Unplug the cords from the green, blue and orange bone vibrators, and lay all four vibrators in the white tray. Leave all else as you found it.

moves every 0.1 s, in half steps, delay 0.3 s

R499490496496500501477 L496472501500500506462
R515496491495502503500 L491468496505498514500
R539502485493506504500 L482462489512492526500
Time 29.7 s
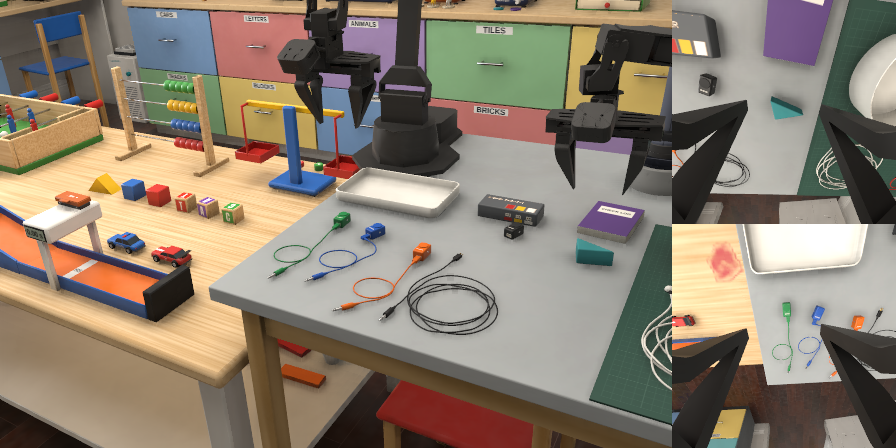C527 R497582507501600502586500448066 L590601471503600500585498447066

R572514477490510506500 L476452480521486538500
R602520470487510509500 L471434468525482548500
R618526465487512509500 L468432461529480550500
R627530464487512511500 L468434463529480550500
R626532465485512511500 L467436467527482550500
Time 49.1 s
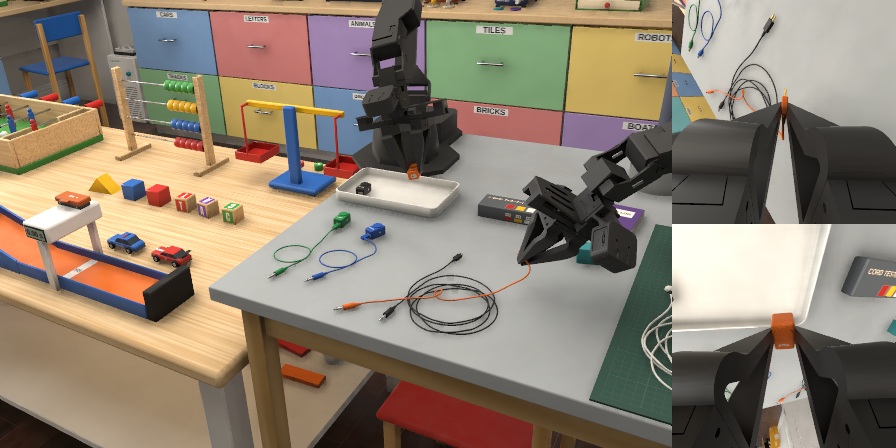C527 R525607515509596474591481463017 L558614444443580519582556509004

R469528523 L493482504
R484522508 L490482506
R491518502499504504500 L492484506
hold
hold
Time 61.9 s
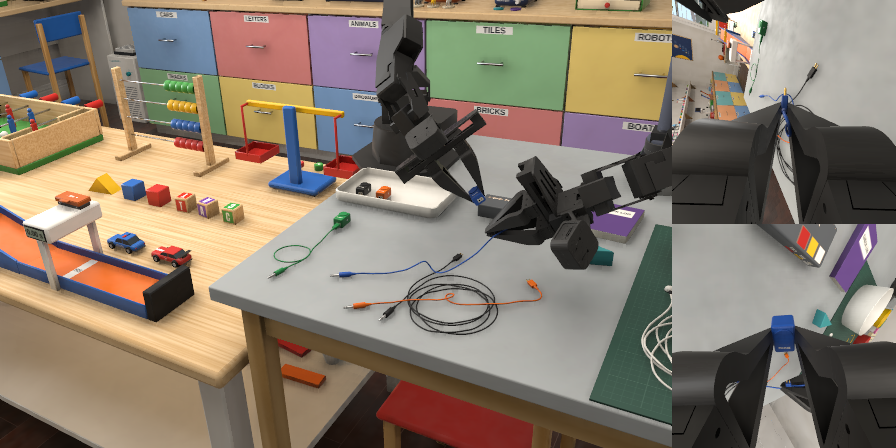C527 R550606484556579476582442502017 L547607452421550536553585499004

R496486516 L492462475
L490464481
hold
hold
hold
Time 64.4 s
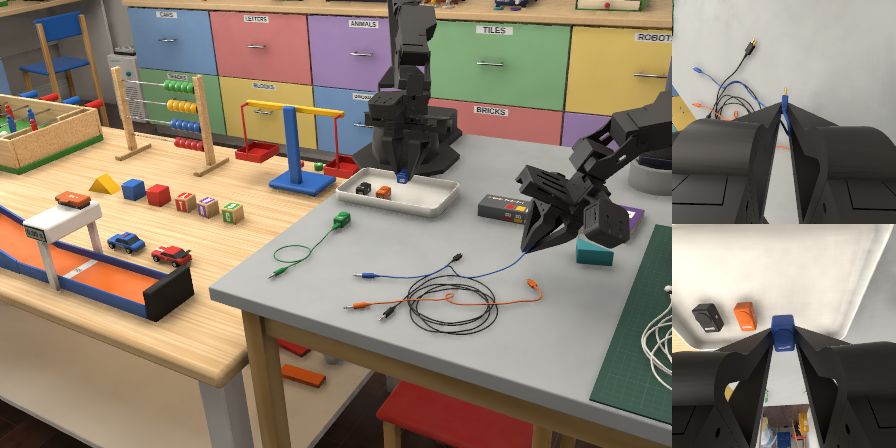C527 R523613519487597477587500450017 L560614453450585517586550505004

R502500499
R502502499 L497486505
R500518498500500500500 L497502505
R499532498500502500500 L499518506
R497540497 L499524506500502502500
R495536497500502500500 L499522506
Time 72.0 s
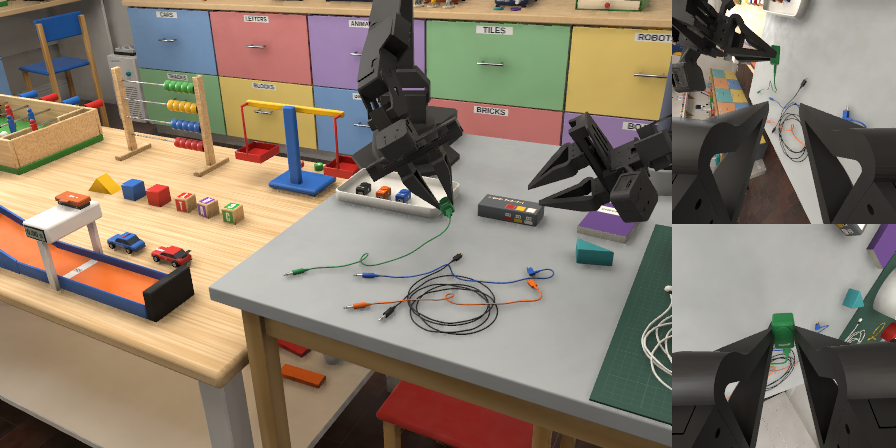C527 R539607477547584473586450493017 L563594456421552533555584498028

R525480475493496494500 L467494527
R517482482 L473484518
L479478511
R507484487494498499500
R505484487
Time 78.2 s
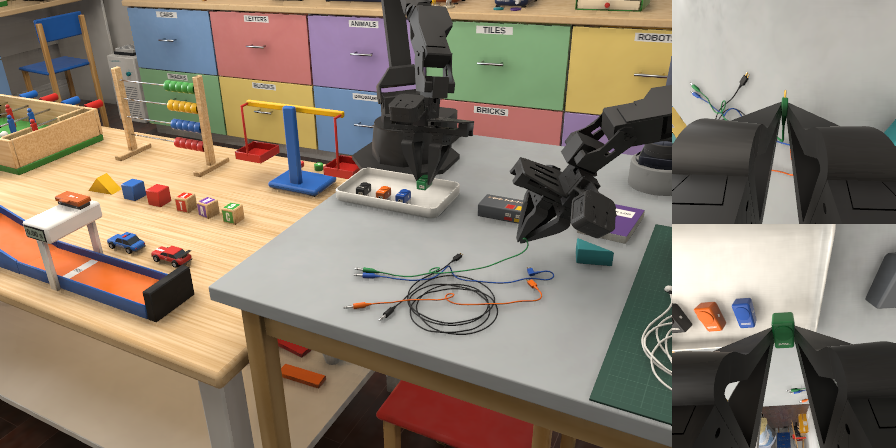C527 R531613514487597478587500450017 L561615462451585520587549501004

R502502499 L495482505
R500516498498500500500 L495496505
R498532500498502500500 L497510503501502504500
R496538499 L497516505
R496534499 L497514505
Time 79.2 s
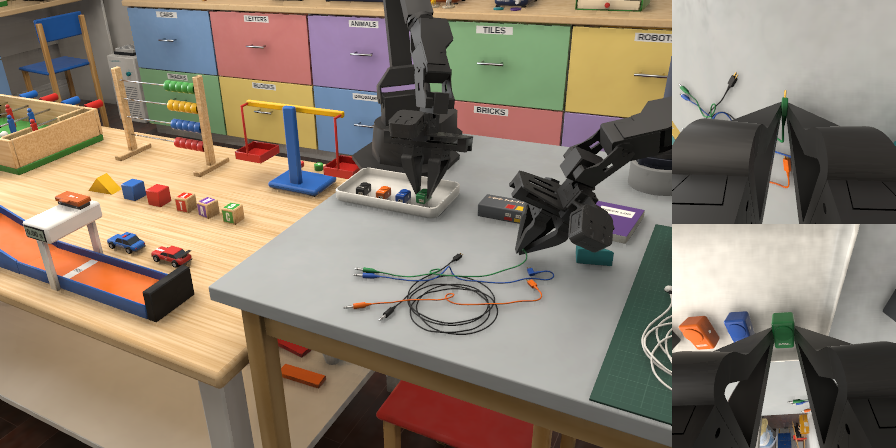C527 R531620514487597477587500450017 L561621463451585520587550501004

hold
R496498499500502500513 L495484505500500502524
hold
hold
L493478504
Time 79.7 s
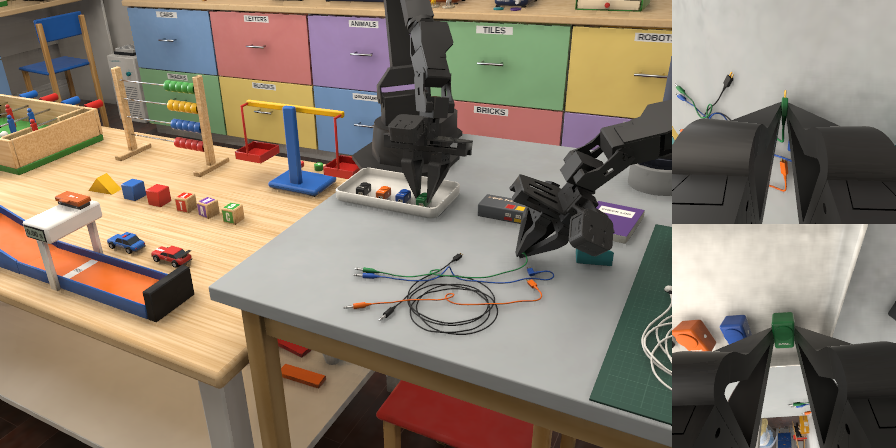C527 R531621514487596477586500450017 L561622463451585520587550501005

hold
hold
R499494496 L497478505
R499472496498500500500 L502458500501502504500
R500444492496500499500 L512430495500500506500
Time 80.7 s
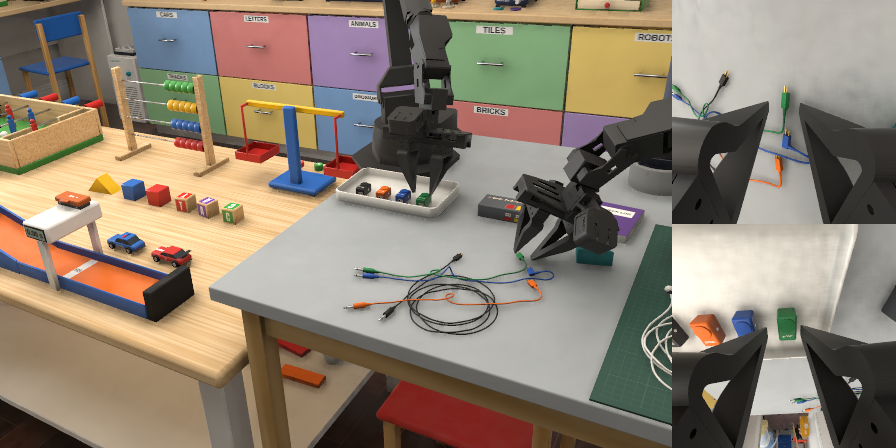C527 R530616515487597479587501450030 L564620463453586520588548501028

R501418455 L535376500
R499446469 L522410503
L511432505
hold
hold
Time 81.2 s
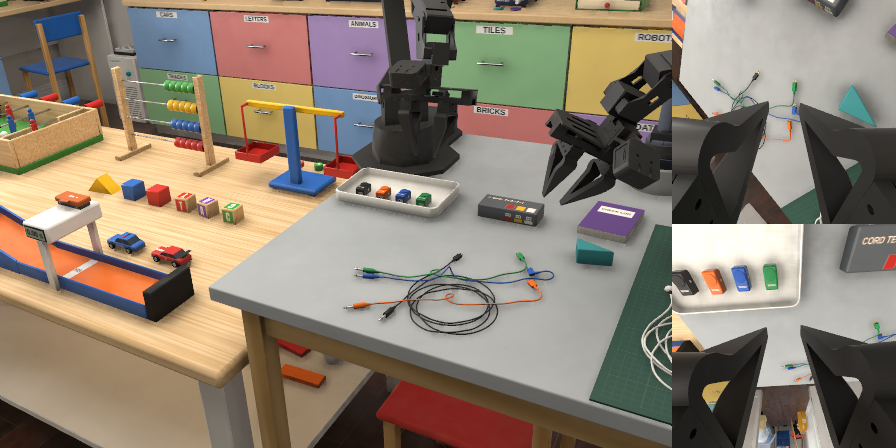C527 R531596507487597477587500450030 L572596461451585520587550501028

L500452506
hold
hold
hold
R499486489
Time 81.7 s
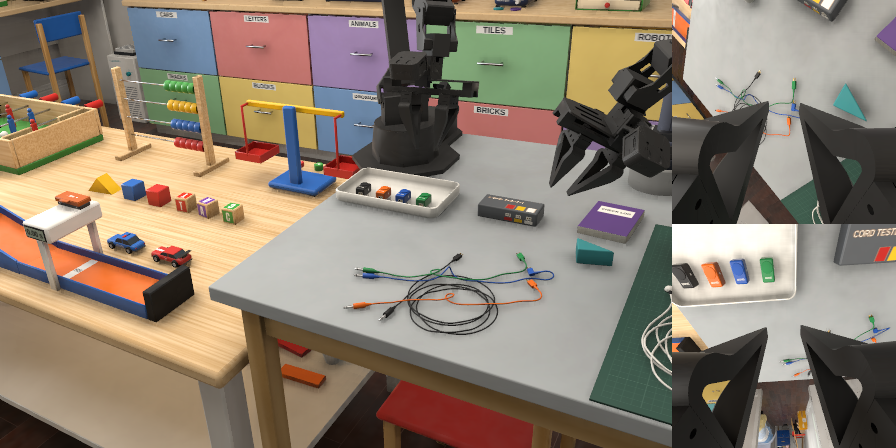C527 R531594506487597477587500450030 L573595461451585520587550501028

hold
hold
hold
hold
hold
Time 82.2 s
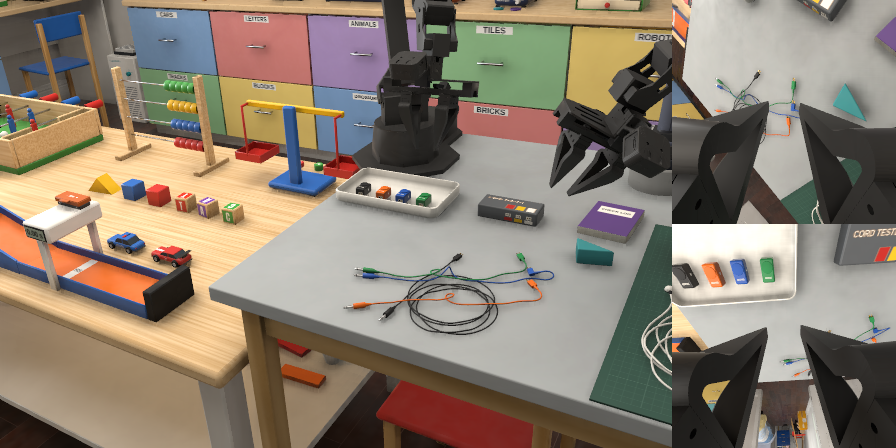C527 R531594506487597478586500450030 L573595461451585520587550501028

hold
hold
hold
hold
hold
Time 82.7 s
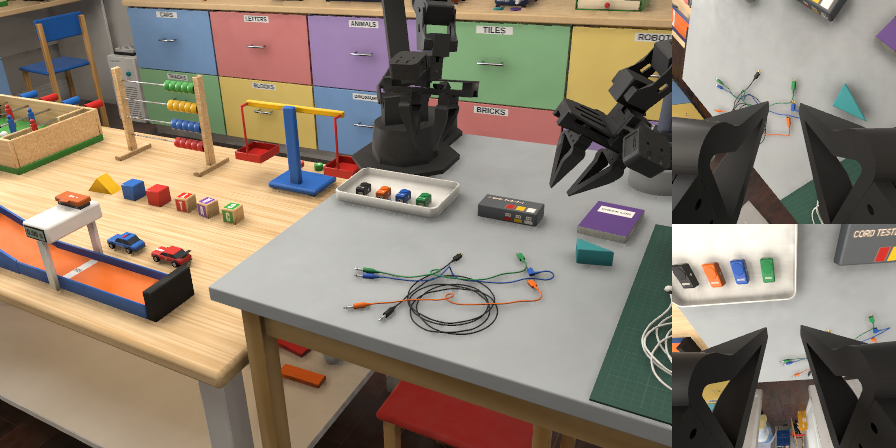C527 R531594506487597478586500450030 L573595461451585520587550501028

hold
hold
hold
hold
hold
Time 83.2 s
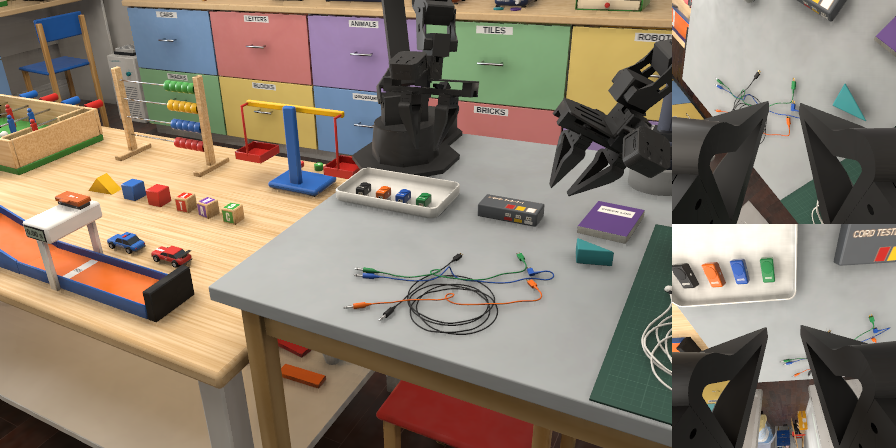C527 R531594506487597478586500450030 L573595461451585520587550501028

done
